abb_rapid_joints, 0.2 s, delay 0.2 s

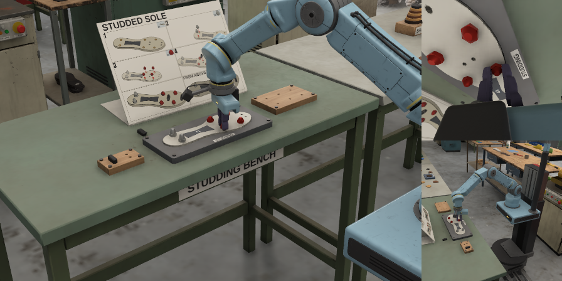R joints -15 51 -2 75 -15 64 104, 667 149 919, 0 0 -100, -95 33 0, 16. Torso joints 528. Base. Camera -480 1065 1608, 71 -54 -45, -62 -79 -3
MoveAbsJ [-15.0,50.8,-2.3,74.5,-15.1,64.2,103.8], vmax, fine, tool0;
g_MoveTo 15.5;
Set_torso [528.5];
Set_base [0.0,0.0,0.0];

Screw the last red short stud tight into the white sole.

MoveAbsJ [-16.7,50.7,-5.7,75.0,-11.8,64.0,116.2], vmax, fine, tool0;
g_MoveTo 25.7;
Set_base [0.0,0.1,0.0];
